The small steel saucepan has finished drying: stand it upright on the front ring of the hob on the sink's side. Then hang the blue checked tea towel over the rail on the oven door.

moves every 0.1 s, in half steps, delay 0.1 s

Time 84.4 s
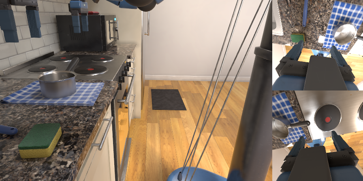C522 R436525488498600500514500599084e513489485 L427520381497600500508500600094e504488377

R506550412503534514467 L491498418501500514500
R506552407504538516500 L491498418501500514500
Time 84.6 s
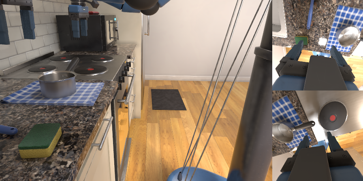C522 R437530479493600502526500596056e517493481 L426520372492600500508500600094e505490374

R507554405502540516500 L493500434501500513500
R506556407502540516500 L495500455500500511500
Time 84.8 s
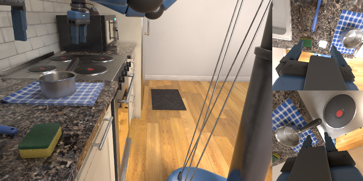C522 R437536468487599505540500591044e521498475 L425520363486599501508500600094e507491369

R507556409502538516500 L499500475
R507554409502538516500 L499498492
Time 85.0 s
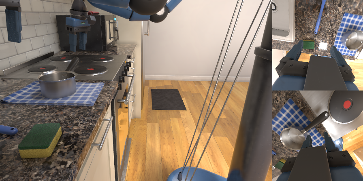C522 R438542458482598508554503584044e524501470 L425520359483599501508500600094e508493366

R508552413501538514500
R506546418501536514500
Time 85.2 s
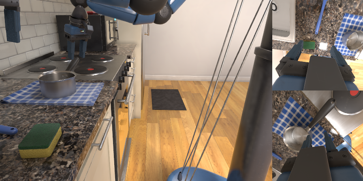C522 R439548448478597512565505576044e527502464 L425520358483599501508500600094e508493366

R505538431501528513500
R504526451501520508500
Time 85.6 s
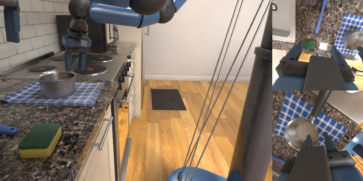C522 R440556434474595518578510562044e529501456 L425520358483599501508500600094e508493366

hold
R501500502
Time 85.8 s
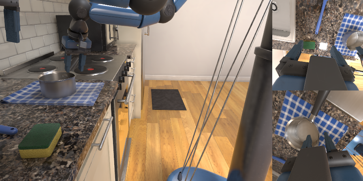C522 R440556434473595518579510561044e529501455 L425520358483599501508500600094e508493366

hold
R497512503
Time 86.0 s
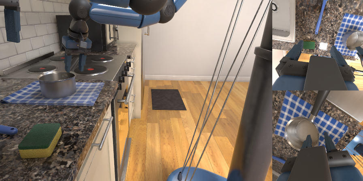C522 R440556434474595518579510561044e529501455 L425520359483599501508500600094e508493366

R491530506
R487546510
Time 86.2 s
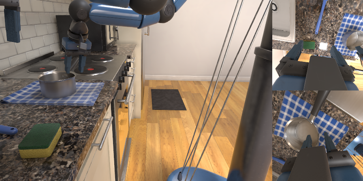C522 R439558435474595518579510561044e529501456 L425520358483599501508500600094e508493366

R484556513501500502500
R484554513
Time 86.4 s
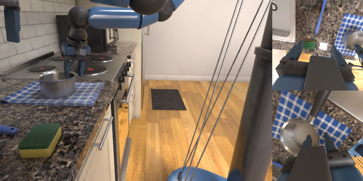C522 R437564436473595518579510561044e527499456 L425520358483599501508500600094e508493366

R487544511500498500500
R492526507
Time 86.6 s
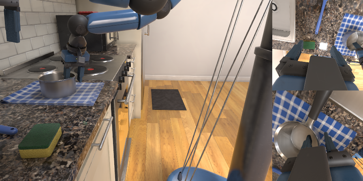C522 R436570437473595518578510561044e524497455 L424520358483599501508500600094e508493366

hold
hold
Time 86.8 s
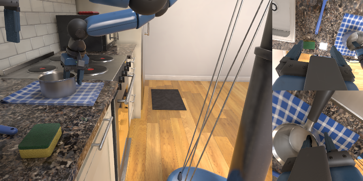C522 R435572438473595518578510562044e522494455 L424520358483599501508500600094e508493366

R502500499500500500460
R502500499500500500460
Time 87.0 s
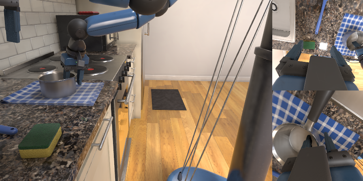C522 R435572438473595518578510562044e522494455 L425520358483599501508500600094e508493366

R500498500500500500460
R500500500500500500464
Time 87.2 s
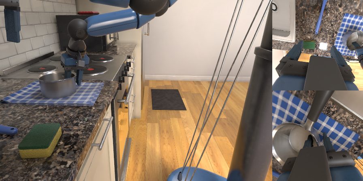C522 R435572438473595518578510562029e522494455 L425520358483599501508500600094e508493366

R500500500
hold
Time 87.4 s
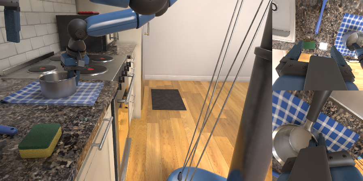C522 R435572438473595518578510562012e522494455 L425520358483599501508500600094e508493366

hold
R501486502
R500464504
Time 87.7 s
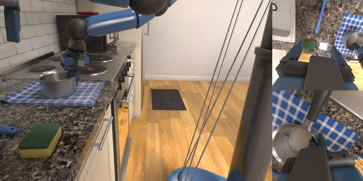C522 R435572438473595518578510562011e522494455 L425520358483599501508500600094e508493366

R499450507
R500446506
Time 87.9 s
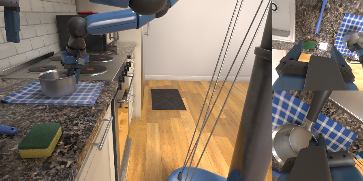C522 R435569438474595518578510562011e523496456 L424520358483599501508500600094e508493366

R503462503
R503482501
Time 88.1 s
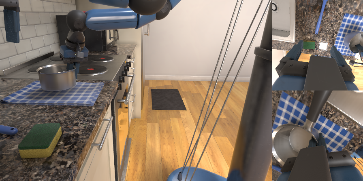C522 R435564439474595518578510562011e525498457 L424520358483599501508500600094e508493366

R500494500
hold
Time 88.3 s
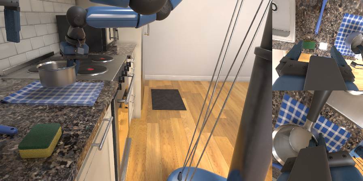C522 R436562439474595518578510562011e525498457 L425520358483599501508500600094e508492366

hold
hold
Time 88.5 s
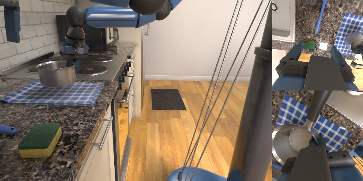C522 R435562439474595518578510562011e525498457 L424520358483599501508500600094e508493366

R506496521
R510496546499502503500
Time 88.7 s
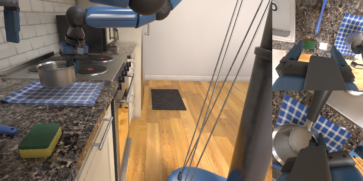C522 R435562439474595518578510562011e525498457 L424520358483599501508500600094e508493366

R514498572
R517498590501504502500
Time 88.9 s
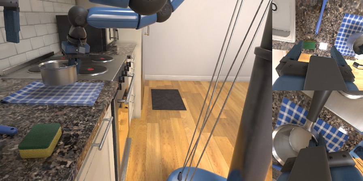C522 R436562444473595518578510561011e527501460 L424520358483599501508500600094e508493366

R520498600501504502500
R518498600501504502500
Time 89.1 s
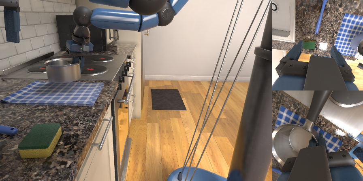C522 R438562454473595519579510560011e531505465 L424520358483599501508500600094e508493366

R519498602501504502500
R519498602501504502500
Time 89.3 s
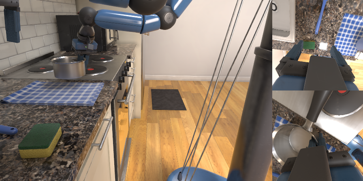C522 R440562465473594519580511559011e534509470 L424520359483599501508500600094e508493366

R519496602501504502500
R519496602500504500500
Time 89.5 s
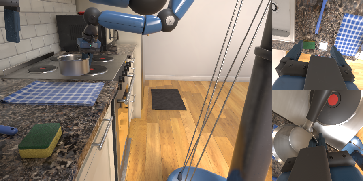C522 R442562477473594519581511558011e537511475 L424520358483599501508500600094e508493366

R519498602500504500500
R520498604501504502500
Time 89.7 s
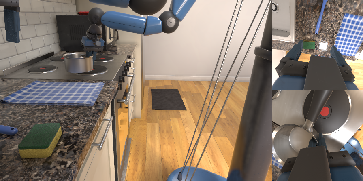C522 R444562488474595520581511557011e539513479 L424520358483599501508500600094e508493366

R520498604501504502500
R520500598499504503500
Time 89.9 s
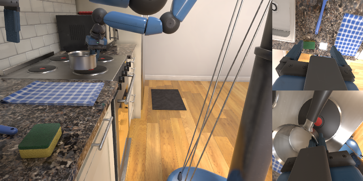C522 R446562500474594520582511556011e541514483 L424520358483599501508500600094e508493366

R515516576501504502500
R510532552
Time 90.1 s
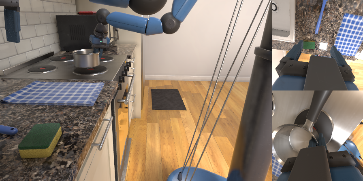C522 R448563511474594520583511555011e542514487 L424520359483599501508500600094e508493366

R505534524
R502528506500500500529
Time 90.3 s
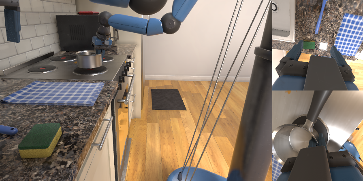C522 R449567517474594521584511554011e543514489 L425520359483599501508500600094e508493366

R501516497
hold
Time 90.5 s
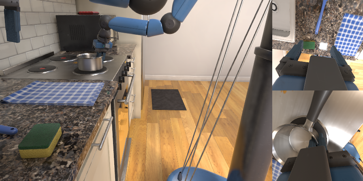C522 R449570518475595521584510554011e543514490 L424520359483599501508500600094e508493366

hold
hold
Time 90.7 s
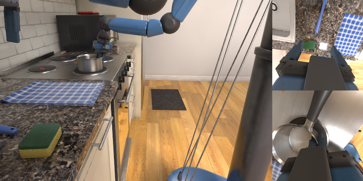C522 R449571518475595521584510554011e543514490 L424520358483599501508500600094e508493366

hold
hold
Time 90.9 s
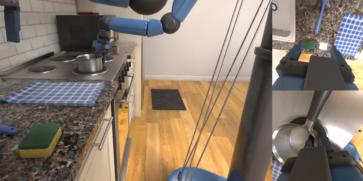C522 R449570518474594521584511554038e543514490 L425520358483599501508500600094e508492366

hold
hold
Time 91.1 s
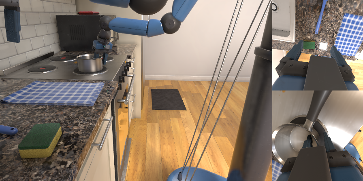C522 R449571518474594521584511554040e543514490 L425520358483599501508500600094e508493366

hold
R509476494
R515448488500500500540
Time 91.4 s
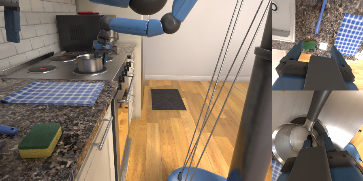C522 R449571518474594521584511554040e543514490 L424520358483599501508500600094e508493366

R522422478498502501500
R526410462496504501500
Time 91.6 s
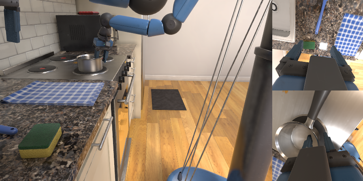C522 R451565517474594521583511554040e544515489 L424520359483599501508500600094e508493366

R520438425486512503500
R509474389477522507500
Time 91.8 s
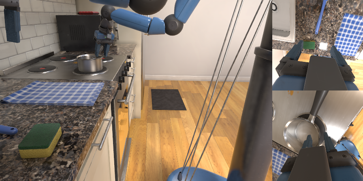C522 R454555513474594520584512553049e546516488 L425520359483599501508500600094e508493366

R505494373473526507500
R505500371472526505500
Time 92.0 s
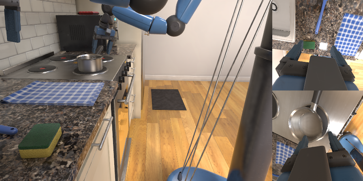C522 R455552501472595514588519544077e548517485 L425520358483599501508500600094e508493366

R505506371475526503500
R506516375480524499500
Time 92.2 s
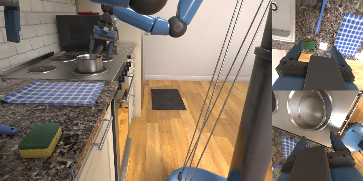C522 R455552487471596507591525533080e549518481 L425520358483599501508500600094e508493366

R509526378484522493500
R508530379487520490500
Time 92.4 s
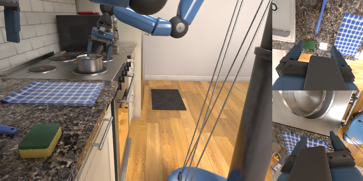C522 R456554473472596502594527522080e549518478 L424520358483599501508500600094e508492366

R509538382491518484500
R511544386496518480500
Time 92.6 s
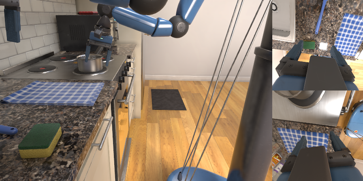C522 R457557459476597500596524514080e548517473 L425520358483599501508500600094e508493366

R511546392498516479500
R510542401499514481500
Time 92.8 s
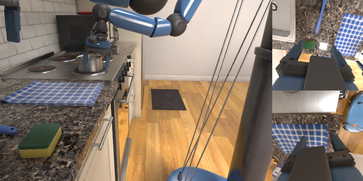C522 R458562446483599500598516506080e544515468 L425520358483599501508500600094e508493366

R508532424499510486500
R505520448498508490500
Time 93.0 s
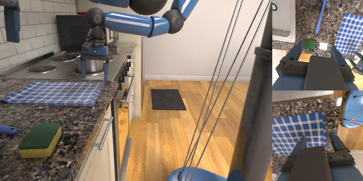C522 R459567435491600501600509501080e539511463 L424520358483599501508500600094e508493366

R503510475498504494500
hold
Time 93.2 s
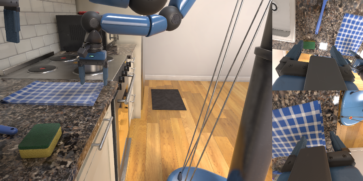C522 R460570429495600501600505498080e536508460 L424520358483599501508500600094e508493366

hold
R501498502
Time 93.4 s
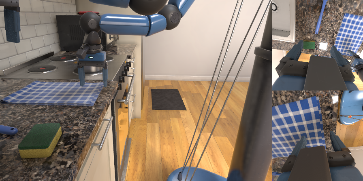C522 R460570428496600500600504497080e536507459 L425520358483599501508500600094e508493366

R498502501
R491514499
